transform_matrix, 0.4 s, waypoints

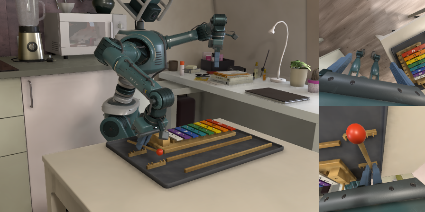R 164 -643 907, -36 32 -88, -65 -76 0, 7. L 417 2 1113, 0 0 -100, 0 -100 0, 110. Base. Camera 369 -1697 1334, -13 96 -26, 99 14 2
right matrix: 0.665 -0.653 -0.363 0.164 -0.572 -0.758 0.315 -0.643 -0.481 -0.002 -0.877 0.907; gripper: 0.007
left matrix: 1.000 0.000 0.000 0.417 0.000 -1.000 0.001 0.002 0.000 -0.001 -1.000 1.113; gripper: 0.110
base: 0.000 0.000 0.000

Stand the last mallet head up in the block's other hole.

right matrix: 0.929 -0.320 -0.184 0.185 -0.313 -0.947 0.067 -0.632 -0.196 -0.005 -0.981 0.955; gripper: 0.000
left matrix: 1.000 0.000 0.000 0.417 0.000 -1.000 0.000 0.002 0.000 0.000 -1.000 1.113
